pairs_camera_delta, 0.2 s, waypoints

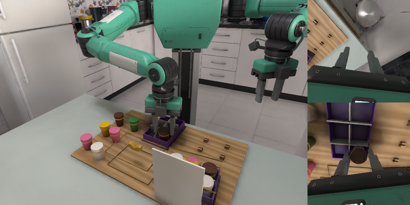R 35 93 684, 4 88 46, 96 10 -27, 45. L 357 -16 635, 4 88 47, 99 -11 12, 45. Base. Camera 469, -4 -88 -47

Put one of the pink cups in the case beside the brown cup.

R: position x=-1 y=-3 z=-1 rotation rx=-0.1 ry=+0.1 rz=-0.1 | L: position x=+0 y=+0 z=+0 | base forward=+0 left=+0 turn_left=+0.0
